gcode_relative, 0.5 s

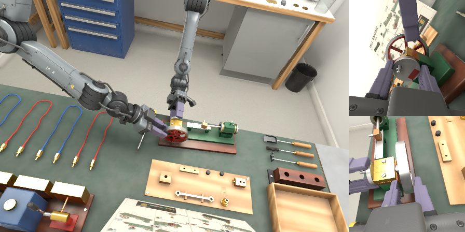R 338 103 86, 12 78 -61, 99 -16 0, 27. L 270 164 72, 99 -16 0, -5 -29 -95, 47. Base. Camera 777 13 768, -59 16 -79, 10 99 13

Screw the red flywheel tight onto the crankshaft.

T1 G91 G1 X0.8 Y4.4 Z17.3 A-4.8 B1.1 C0.0 S13.0
T2 G91 G1 X0.0 Y0.0 Z0.0 A0.0 B0.0 C0.0 S37.2
